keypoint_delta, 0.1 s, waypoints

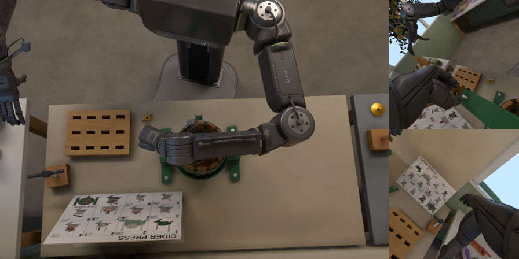R -485 908 279, 1 99 -10, 11 -10 -99, 81, tips 13 -31 89, 18 110 90, 3 111 91, -10 111 88, -26 106 69. L -114 959 178, 0 100 1, 89 0 -45, 14, tips 13 -25 104, 20 -51 105, 5 -53 105, -8 -36 47, -18 -35 43. Base. Camera 2048, 0 98 21, 100 0 0

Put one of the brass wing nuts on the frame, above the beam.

R501500499500499502498500502t500500500i500500501m500499500r500500500l500500500 L500503501489501506513501494t501488497i499504499m500506498r500500500l500501500 B500500500
